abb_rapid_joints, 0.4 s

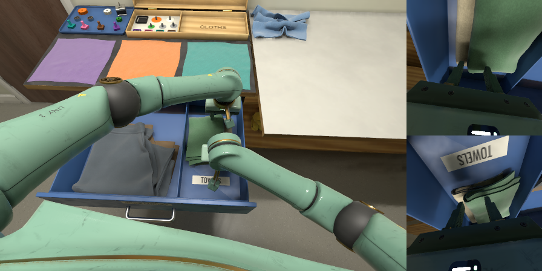R joints 39 10 -72 97 45 -104 98, 419 14 717, 37 6 -93, -14 99 1, 46. L joints 70 3 -88 52 80 -83 87, 572 35 716, 16 4 -99, -14 99 2, 46. Torso joints 289. Base. Head 11 60. Camera 151 13 1307, 49 10 -87, 20 -98 0
T_ROB_R: MoveAbsJ [39.3,10.4,-72.0,97.2,44.7,-104.3,97.6], vmax, fine, tool0;
T_ROB_R: g_MoveTo 46.3;
T_ROB_L: MoveAbsJ [70.0,2.6,-87.6,52.4,79.7,-82.8,87.3], vmax, fine, tool0;
T_ROB_L: g_MoveTo 46.0;
Set_torso [289.3];
Set_base [0.0,0.0,0.0];
Set_head [11.5,60.1];

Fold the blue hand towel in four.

T_ROB_R: MoveAbsJ [39.4,10.4,-70.7,99.1,47.0,-107.7,98.2], vmax, fine, tool0;
T_ROB_L: MoveAbsJ [70.8,3.7,-87.3,55.1,80.6,-84.7,89.1], vmax, fine, tool0;
Set_base [0.0,0.2,0.0];
